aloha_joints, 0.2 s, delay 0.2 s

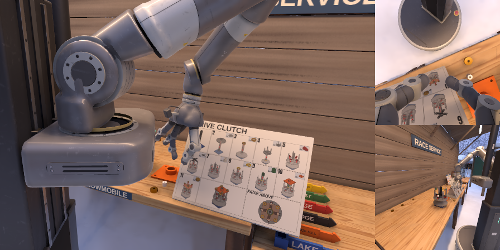R joints 8 55 70 133 -77 67 -38, 248 273 176, -17 -12 -98, -57 82 0, 28, tips 0 -27 176, 30 125 157, 0 24 178, -30 122 159. Torso joints 874. Base. Camera 172 -490 496, 12 96 -27, 99 -11 5
[0.135, 0.961, 1.224, 2.314, -1.349, 1.166, -0.669, 0.18, 0.000, -0.027, 0.176, 0.030, 0.125, 0.157, 0.000, 0.024, 0.178, -0.030, 0.122, 0.159, 0.874, 0.000, 0.000, 0.000]

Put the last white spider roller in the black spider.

[-0.017, 0.950, 1.251, 2.267, -1.342, 1.244, -0.867, 0.24, 0.000, -0.032, 0.176, 0.030, 0.125, 0.157, 0.000, 0.029, 0.178, -0.030, 0.125, 0.157, 0.874, 0.000, 0.000, 0.000]
